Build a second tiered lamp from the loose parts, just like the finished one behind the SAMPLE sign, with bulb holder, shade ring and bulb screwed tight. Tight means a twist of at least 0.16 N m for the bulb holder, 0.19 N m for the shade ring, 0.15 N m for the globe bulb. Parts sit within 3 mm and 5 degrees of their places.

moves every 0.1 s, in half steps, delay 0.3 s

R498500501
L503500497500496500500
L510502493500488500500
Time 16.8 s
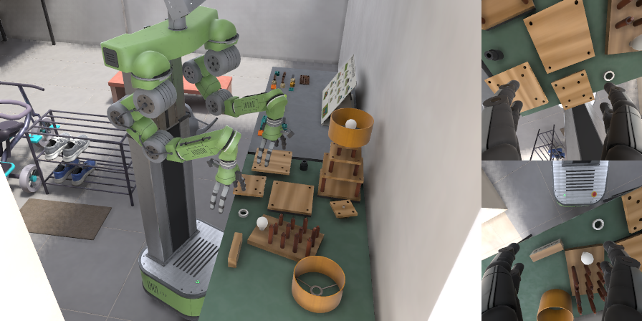C536 R491755542500600500556500583126t518426647i518574647m482574647r482426647e427720573 L536755611500600500444500417126t518574647i518426647m482426647r482574647e480719657

L526506482500474500500
L545510469500460500500
L562514455500442500500
L577520447499428498500
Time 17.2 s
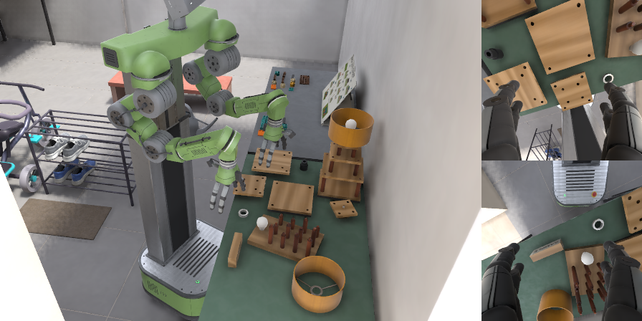C536 R491755542500600500556500583126t518426647i518574647m482574647r482426647e427720573 L539756609500600500452500412126t518574647i518426647m482426647r482574647e483720655

L585522455499424498500e571520449
L584524480499428498500e560506462
L576524518499430496500e540502487
L566524556499424496500e523504508
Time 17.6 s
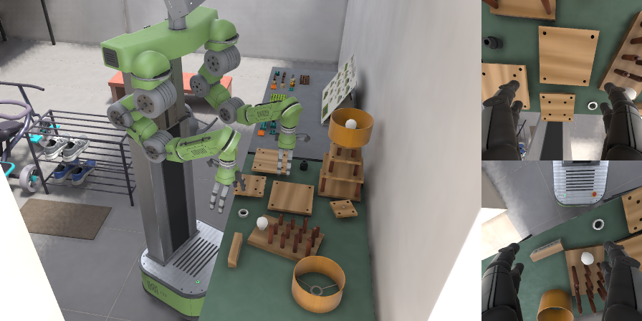C536 R491755541500600500556500583126t518426647i518574647m482574647r482426647e427720573 L554760599499600501497501400126t518574647i518426647m482426647r482574647e497724643

L556524586497418497500e510512522
R499498502 L544522604497416497500
L534520613499414498500
L526516613502414499500
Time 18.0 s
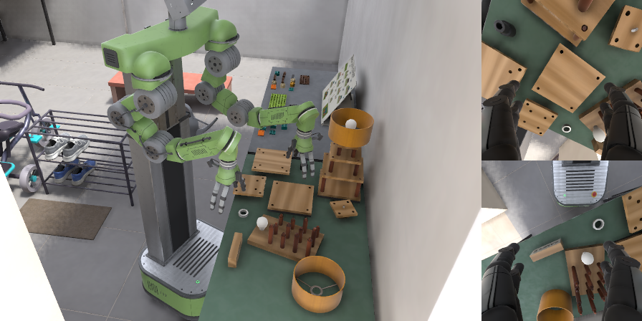C536 R491755541500600500556500583126t518426647i518574647m482574647r482426647e427720573 L568765608499600500549501413126t518574647i518426647m482426647r482574647e504724643

L520516615502412499500e495510526
L516512616502412499500
L512510617502414499500
L508506618502414499500
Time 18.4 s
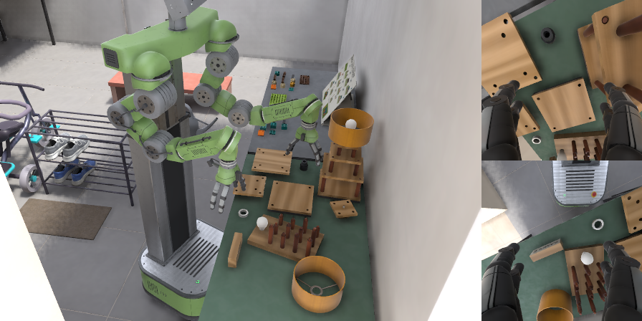C536 R492755542500600500556500583126t518426647i518574647m482574647r482426647e427720573 L575769632499600499591500458126t518574647i518426647m482426647r482574647e503728649

L505502619502412499500
L500496618502414499500e505500524
L491492617502414501500e503492524
Re500502500 L485486616502414501500e501484525
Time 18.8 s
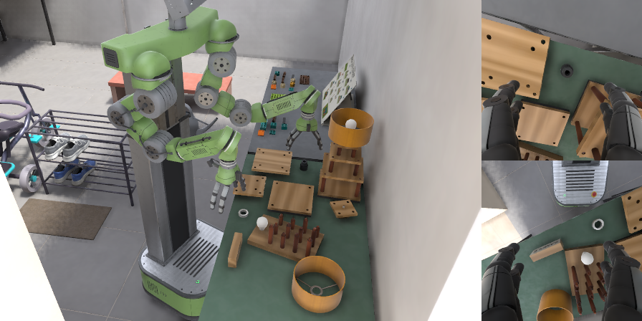C536 R491755542500600500556500583126t518426647i518574647m482574647r482426647e427720573 L577771656500600499598500520126t518574647i518426647m482426647r482574647e503730654

L480480614502414499500
L475474609502416499500
L474476599502424501500
L478480583502436501500
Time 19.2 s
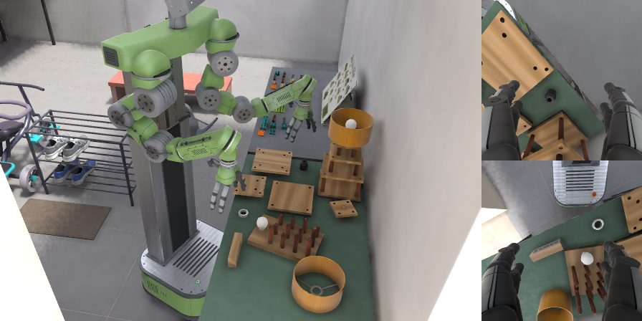C536 R492755542500600500556500583126t518426647i518574647m482574647r482426647e427720573 L575768680500600499568501573126t518574647i518426647m482426647r482574647e504728660

L484486561502452501500
L488488539502470499500
L493492519502484499500
hold
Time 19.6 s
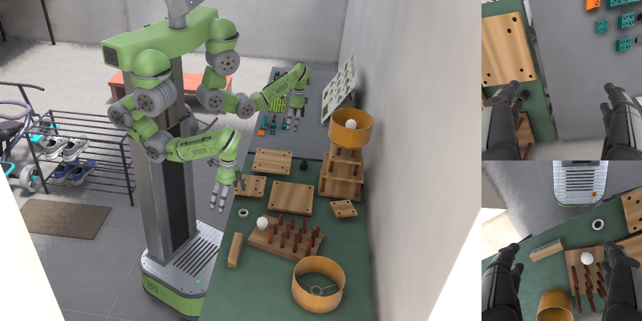C536 R491755542500600500556500583126t518426647i518574647m482574647r482426647e427720573 L571764697500600499527501596126t518574647i518426647m482426647r482574647e506727665

L498498501
hold
hold
hold
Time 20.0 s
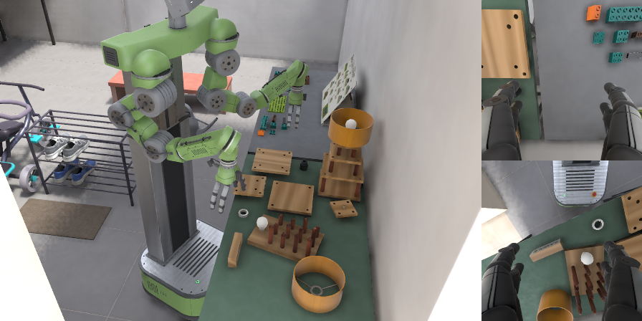C536 R491755542500600500556500583126t518426647i518574647m482574647r482426647e427720573 L570764700500600500520500598126t518574647i518426647m482426647r482574647e506727666

hold
L498498499
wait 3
B495499503
B483496510
L494496502 B468492519
B455488526
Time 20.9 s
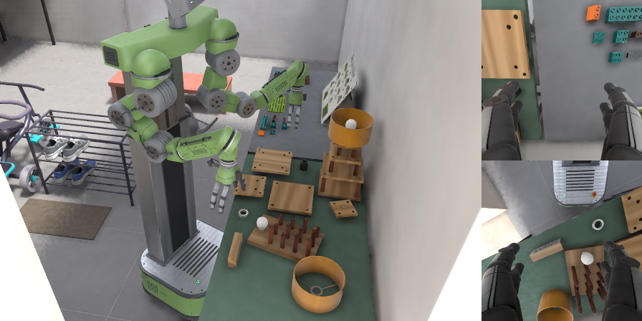C536 R492755542500600500556500583126t518426647i518574647m482574647r482426647e426720573 L570764700500600500520500598126t518574647i518426647m482426647r482574647e505727666

B448486530
B449486529
B457488525
B471492517
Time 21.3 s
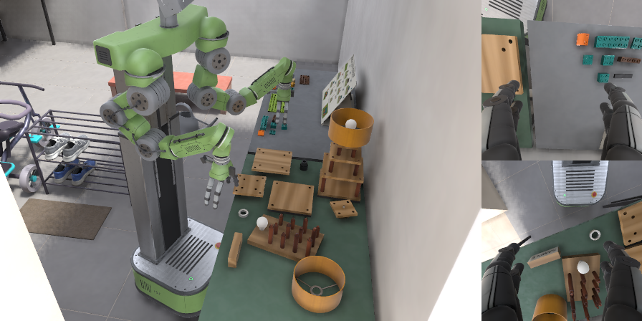C536 R480755551500600500550500587126t518426647i518574647m482574647r482426647e413720578 L548763715500600500514500599126t518574647i518426647m482426647r482574647e486726676

B486497510
B494501513
B492504528
B486505544
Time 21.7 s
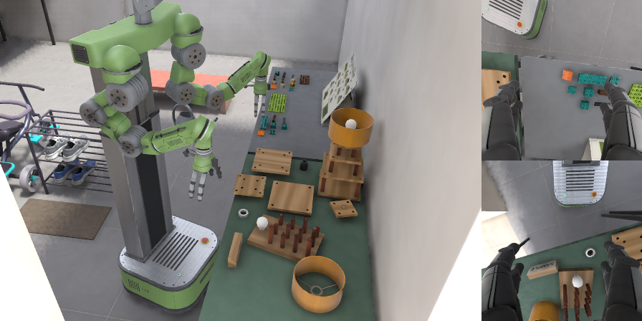C536 R470754558501600500545500589126t518426647i518574647m482574647r482426647e404720581 L528763725501600500508500600126t518574647i518426647m482426647r482574647e470727683

B482505551
B483504545
B489503529
B499502514
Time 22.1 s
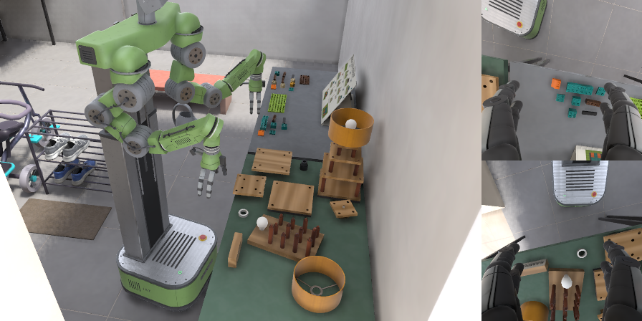C536 R476755568500600500536500593126t518426647i518574647m482574647r482426647e405720584 L516764740500600500498500600126t518574647i518426647m482426647r482574647e461726692

B514503513
B529506524
B539509534
B541510536
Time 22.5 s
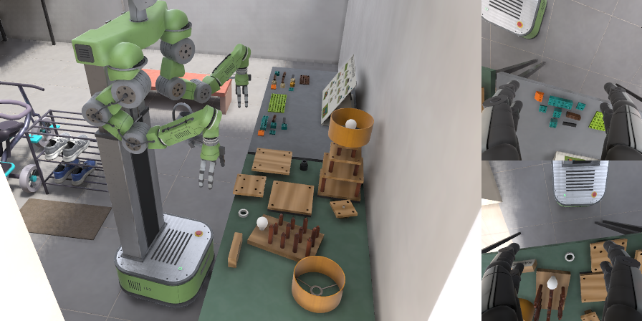C536 R480754575501600500529500596126t518426647i518574647m482574647r482426647e408720586 L507763749501600500490500600126t518574647i518426647m482426647r482574647e457726697

B535509531
B521506519
hold
hold
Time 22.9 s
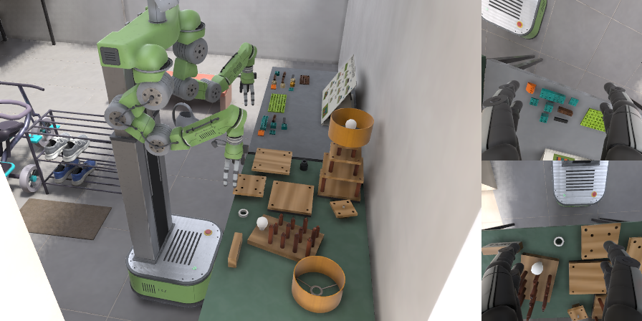C536 R504755582499600500519500598126t518426647i518574647m482574647r482426647e429720585 L515764758499600500481500598126t518574647i518426647m482426647r482574647e467726701

hold
hold
hold
hold
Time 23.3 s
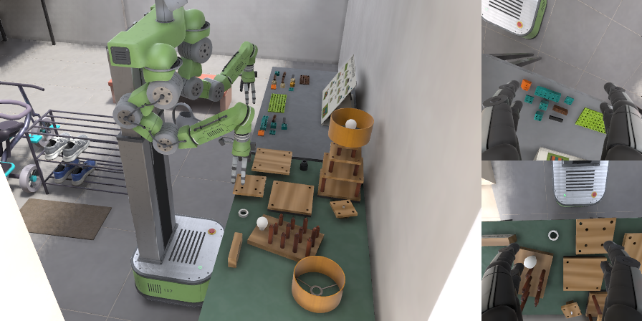C536 R502754582500600500519500598126t518426647i518574647m482574647r482426647e431720586 L512763759501600500480500598126t518574647i518426647m482426647r482574647e468726702

hold
hold
hold
R499500496t500503500i500498500m500498500r500502500
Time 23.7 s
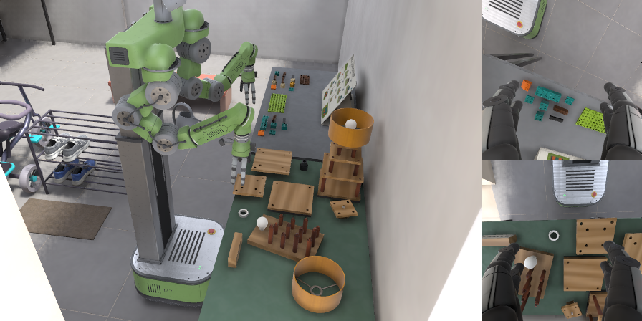C536 R504755582500600500519500598126t518426647i518574647m482574647r482426647e432720586 L514764759500600500481500598126t518574647i518426647m482426647r482574647e468726702

R505504496500498500500t500508500i500492500m500492500r500508500
R515508496500496500500t500512500i500488500m500488500r500512500
R524510495500494500500t500510500i500489500m500489500r500511500
R531514491500494500500t500508500i500489500m500489500r500511500
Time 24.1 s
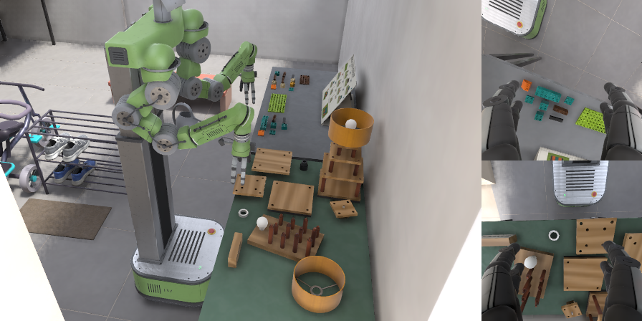C536 R504755582500600500518500598120t518432647i518568647m482568647r482432647e433720586 L513763759500600500481500598126t518574647i518426647m482426647r482574647e468726702

R537518490500492500500t500505500i500489500m500489500r500511500
R544522487499490498500t500505500i500489500m500489500r500511500
R552522485499488498500t500506500i500489500m500489500r500511500e546510495
R561522479501486498500t500507500i500489500m500489500r500511500e552502494
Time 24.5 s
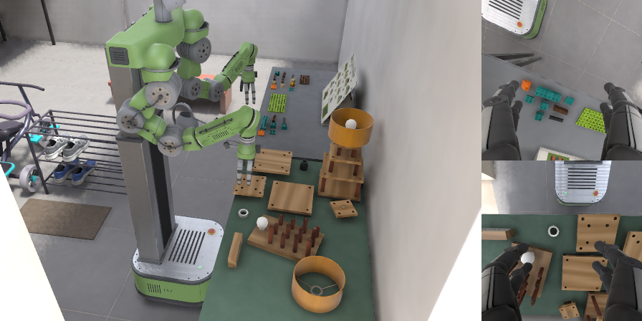C536 R510758581499600500514500599097t518442647i518555647m482555647r482445647e439722585 L514763759500600500481500598126t518574647i518426647m482426647r482574647e468726702

R565520471501484498500t500508500i500489500m500489500r500511500e556494491
R565516465499486498500t500508500i500489500m500489500r500511500e557496490
R564512461499486498500t500509500i500488500m500488500r500512500e559494488
R563508457499486498500t500509500i500488500m500488500r500512500
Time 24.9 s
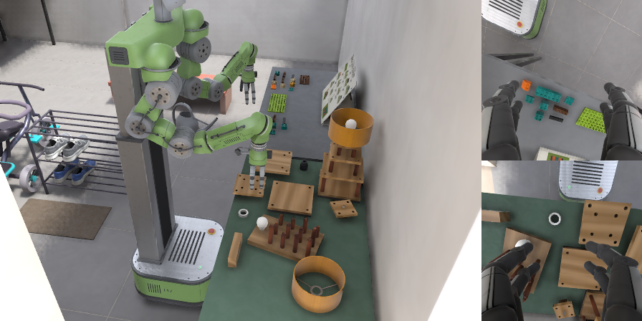C536 R525764576499600500503500600073t518452647i518540647m482540647r482460647e450723584 L514763759500600500481500598126t518574647i518426647m482426647r482574647e468726702

R560506456499484496500t500509500i500487500m500487500r500513500
R560504454499484496500t500512499i500494499m500494499r500506499
R559504452499484498500t500512499i500494499m500494499r500506499
R559502450499486498500t500512500
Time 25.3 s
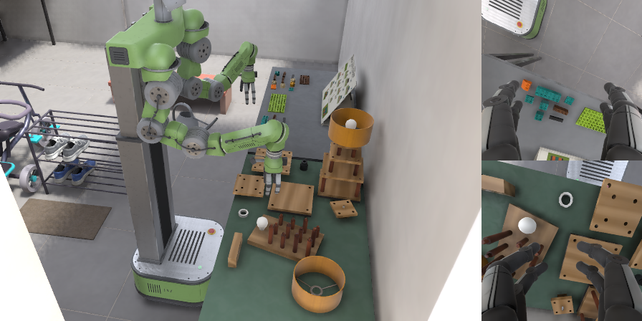C536 R536765568499600500494500600051t518462647i518528647m482528647r482472647e463721581 L514763759500600500481500598126t518574647i518426647m482426647r482574647e468726702

R557502451501486498500t500502500i500493499m500493499r500507499
R556502447499484496500t500509497i500482494m500482494r500518494
R553504445499484496500t500503500i500500501m500500501r500500501
R551504444499486496500t500508498i500494498m500494498r500506498
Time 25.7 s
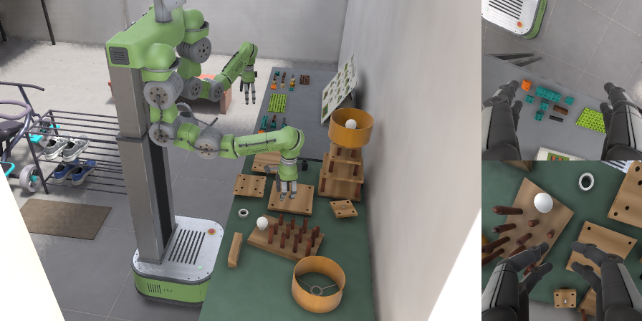C536 R549766559499600501483499599031t518475647i518522646m482522646r482478646e476718576 L514763759500600500481500598126t518574647i518426647m482426647r482574647e468726702

R549504445499486498500t500499502i500509503m500509503r500491503
R548506441499484498500
R545508439499484498500
R541506441499486496500
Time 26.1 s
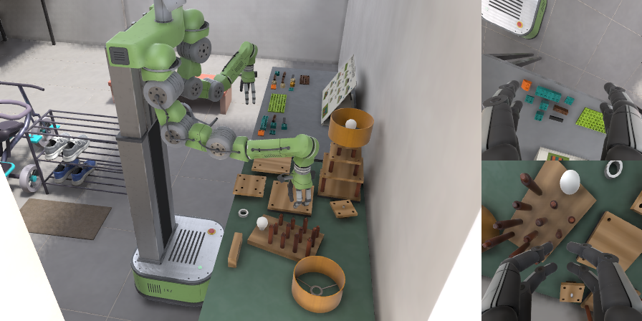C536 R560768547499600500472499596019t518481645i518515645m482515645r482485645e487713570 L514763759500600500481500598126t518574647i518426647m482426647r482574647e468726702

R536504444499488496500
R530504452499488496500
R526504459499490498500
R522504467499492498500
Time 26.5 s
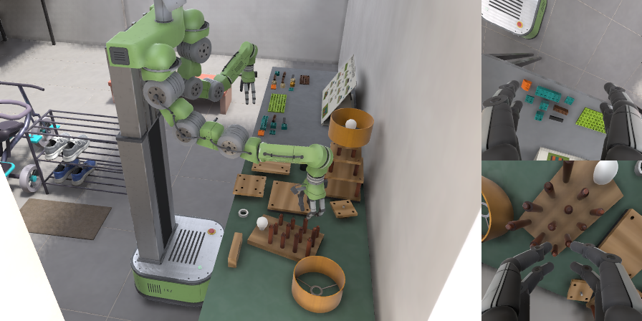C536 R569769535499600500463499593028t518478647i518521647m482521647r482479647e497706562 L514763759500600500481500598126t518574647i518426647m482426647r482574647e468726702

R517502472499494498500
R510502483
R506500490499498498500
hold
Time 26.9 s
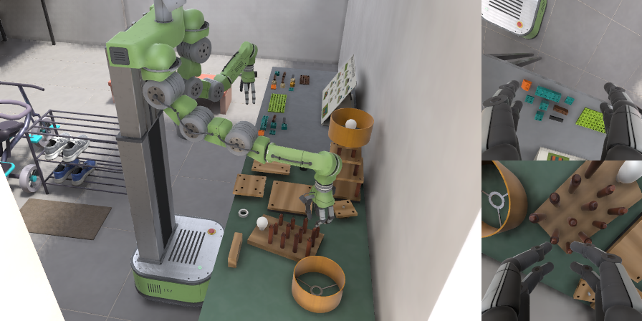C536 R574771528499600501457499590028t518478647i518521647m482521647r482479647e503699557 L514763759500600500481500598126t518574647i518426647m482426647r482574647e468726702

hold
hold
hold
hold
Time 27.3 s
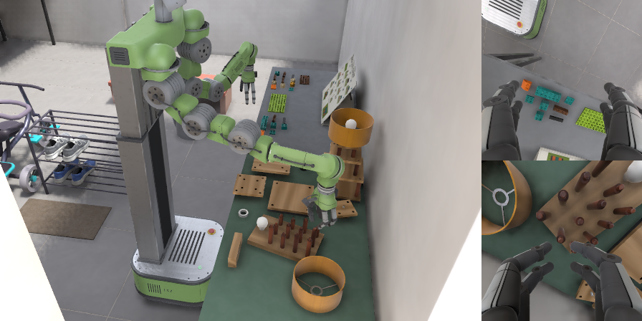C536 R575771527500600500456499590028t518478647i518521647m482521647r482479647e505698556 L514763759500600500481500598126t518574647i518426647m482426647r482574647e468726702

R496496499
hold
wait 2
R496510499
R493522498
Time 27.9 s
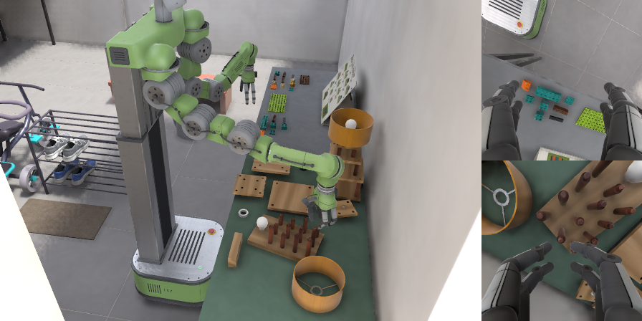C536 R575770527500600500456500590028t518478647i518521647m482521647r482479647e504698556 L514763759500600500481500598126t518574647i518426647m482426647r482574647e468726702

R493534498
R496538499
R498534501
R498524501
R498510501
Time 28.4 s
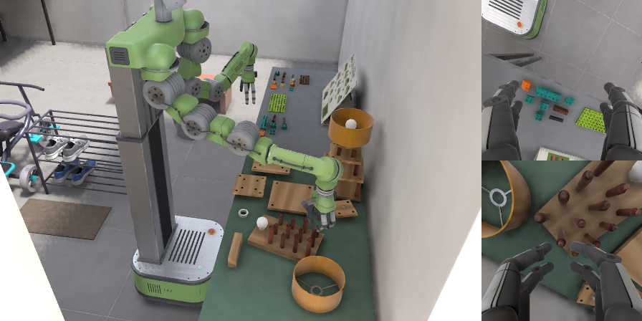C536 R575776526500600500456499590028t518478647i518521647m482521647r482479647e505700556 L514763759500600500481500598126t518574647i518426647m482426647r482574647e468726702

hold
R496498501
hold
Rt500504500i500497500m500497500r500503500
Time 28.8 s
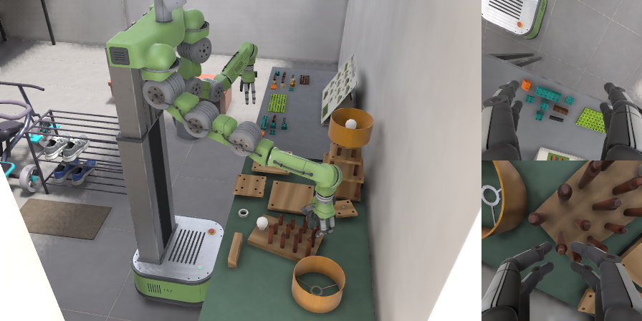C536 R575780526500600500456500590028t518478647i518521647m482521647r482479647e506699556 L514763759500600500481500598126t518574647i518426647m482426647r482574647e468726702

R496500499t500506500i500495500m500495500r500505500
R496502499t500506500i500495500m500495500r500505500
Rt500505500i500495500m500495500r500505500
Rt500503499i500497499m500497499r500503499
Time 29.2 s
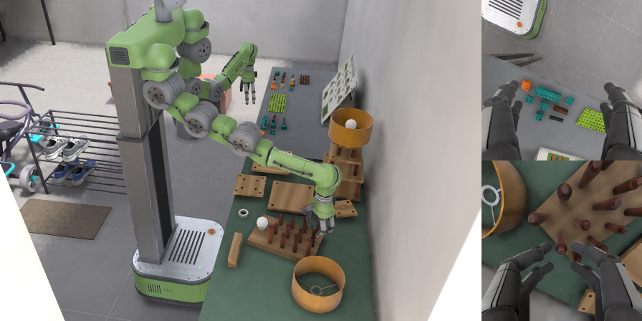C536 R575780526500600500456500590025t518480647i518520647m482520647r482480647e505700556 L514763759500600500481500598126t518574647i518426647m482426647r482574647e468726702

Rt500507498i500491497m500491497r500509497
Rt500511495i500485494m500486494r500514494
hold
Rt500510496i500485494
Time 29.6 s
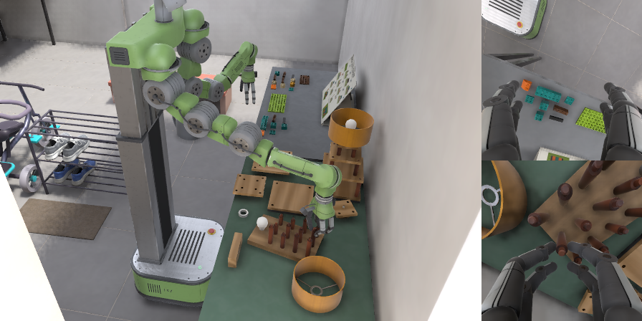C536 R575781526500600500456500590015t518485647i518516646m482513646r482487646e506700555 L514763759500600500481500598126t518574647i518426647m482426647r482574647e468726702

Rt500509497i500486495m500496499r500504499
R496496501t500508497i500487495
R496488501m500497499r500503499
R496478501t500507497i500489496m500498499r500502499
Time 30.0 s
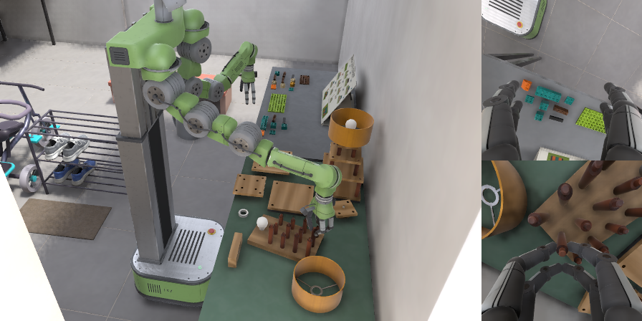C536 R575781526500600500456500590013t518487646i518515646m482506643r482494643e506700555 L514763759500600500481500598126t518574647i518426647m482426647r482574647e468726702

R496470501i500490497m500499500r500501500
R496464501t500506498i500491497m500500501r500500501
R496464501
R497462503t500505498i500492497m500501500r500499500
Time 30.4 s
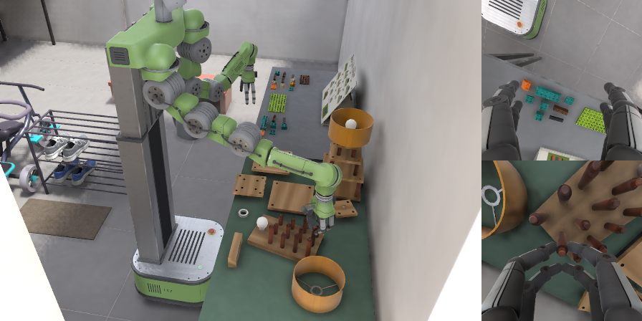C536 R575777526500600500456500590013t518486646i518515646m482507643r482493643e505700556 L514763759500600500481500598126t518574647i518426647m482426647r482574647e468726702

R497454513t500504498i500493498m500502500r500498500
R499448527t500503499i500495499m500503501r500497501
R503448555
R504456586t500505498i500492497m500499499r500501499
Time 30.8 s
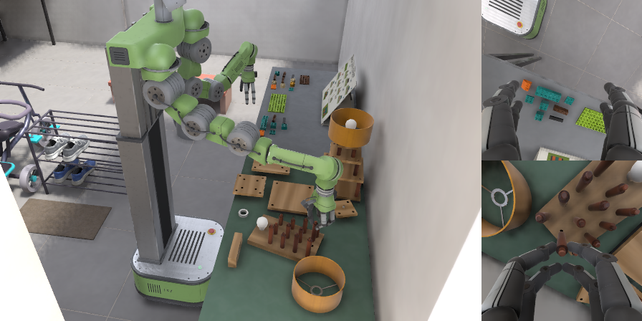C536 R575771527500600500456500590014t518486647i518515646m482508644r482492644e503699557 L514763759500600500481500598126t518574647i518426647m482426647r482574647e468726702

R498472611t500506498m500498499r500502499
R493486621
R479496624i500492497r500502500
R468502623t500506498m500499500
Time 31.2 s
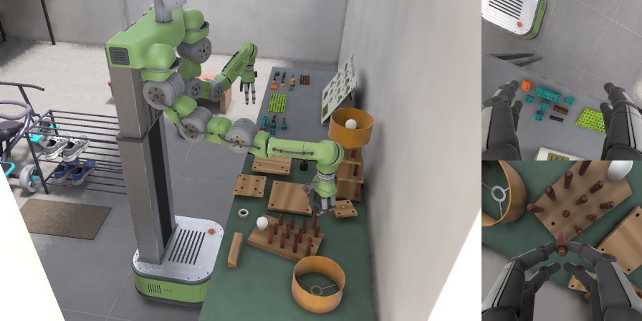C536 R576761540501600500456500590014t518486647i518515647m482509644r482491644e501701566 L514763759500600500480500598126t518574647i518426647m482426647r482574647e468726702

R459506620e460528557 Le502502499
R454508617r500499500e457524554 Le502504501
R450508616t500505498i500494498m500501500
R448512617t500504499m500502501r500498501
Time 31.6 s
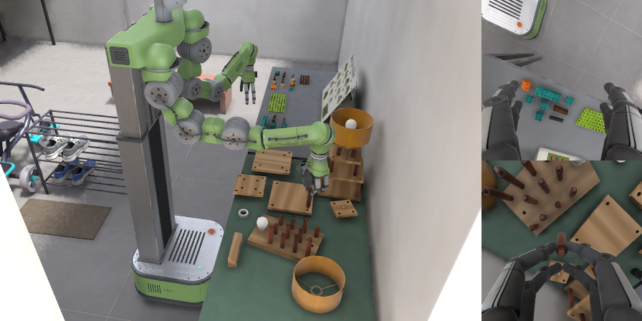C536 R572760566501600500456501590014t518486647i518515646m482508644r482493644e494708578 L514763759500600500481500598126t518574647i518426647m482426647r482574647e468726702

R450512616i500495499r500498501
R450514616
R449516614m500501500
R449520608t500503499i500495498m500502500r500498500
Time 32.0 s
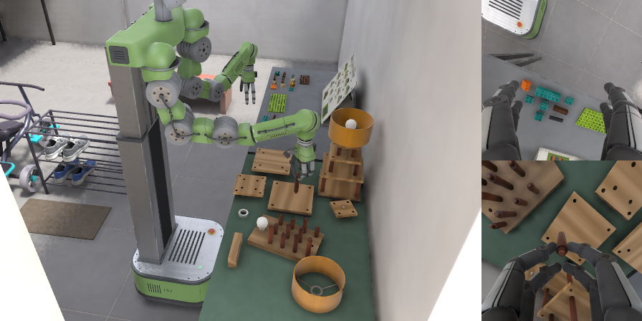C536 R562762590501600500456501590014t518486647i518515647m482509645r482491645e484714589 L514763759500600500481500598126t518574647i518426647m482426647r482574647e468727702

R455530592i500496499m500503501r500497501
R466536570t500502499
R480536541
R492530515
